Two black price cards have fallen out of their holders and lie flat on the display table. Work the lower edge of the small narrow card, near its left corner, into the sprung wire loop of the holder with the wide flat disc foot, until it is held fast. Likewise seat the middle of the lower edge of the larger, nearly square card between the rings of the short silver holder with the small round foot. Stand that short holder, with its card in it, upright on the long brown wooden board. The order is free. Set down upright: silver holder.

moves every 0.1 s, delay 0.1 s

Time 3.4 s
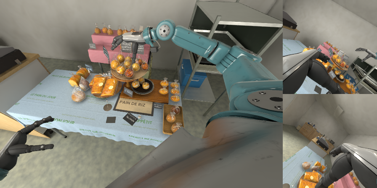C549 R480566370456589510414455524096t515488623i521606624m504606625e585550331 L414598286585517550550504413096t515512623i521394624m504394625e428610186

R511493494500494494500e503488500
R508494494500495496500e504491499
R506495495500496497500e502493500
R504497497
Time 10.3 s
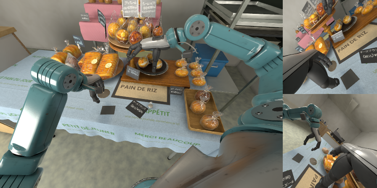C549 R501564345463593505408463516096t515488623i521606624m504606625e605545314 L455589323500600501501501400048t515485624i521422625m504421625e426583246

R500520499e503509499 L500520500e498527506
R501517499e503506499 L500516500e499525507
R501513499501500500500e503503499 L500513499e499522508
R500508500 L500508500e500515505
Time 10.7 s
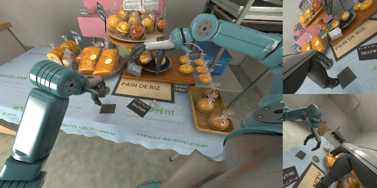C549 R504562340464593506408463516096t515488623i521606624m504606625e610538309 L458587319500600501501501400048t515485624i521422625m504421625e429584244

R500504499 L501504500501500500500e501508502
Le501503500
hold
L499501500
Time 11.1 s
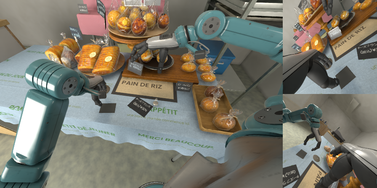C549 R505560339463593506408463515096t515488623i521606624m504606625e611535308 L459585318500600502501502400048t515485624i521422625m504421625e430583244

hold
hold
L500508500e495500497
L500515501e489500495
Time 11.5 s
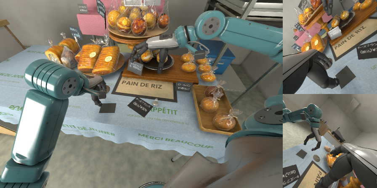C549 R505561339464593506408463516096t515488623i521606624m504606625e611536307 L459586318500600502501502400048t515485624i521422625m504421625e430583244

L500520501e486500493
L500523501e487501493
L500525501500500500500e488501492
L500524501e489500493
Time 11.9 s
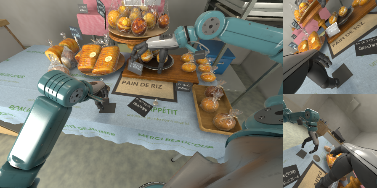C549 R505561339464593506408463516096t515488623i521606624m504606625e611536307 L459595318500600502501502400048t515485624i521422625m504421625e424583240

L500519501e493501494
L500513500500500500500
L500508500
hold
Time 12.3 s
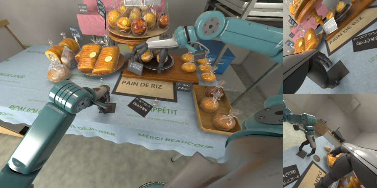C549 R505561339464593506408463516096t515488623i521606624m504606625e611536308 L459601318500600502501502400048t515485624i521422625m504421625e422584238

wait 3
L500504499
L500505499t500499501
hold
hold
L499506500
Lt501500500
Lt501497500i500503500m500503500
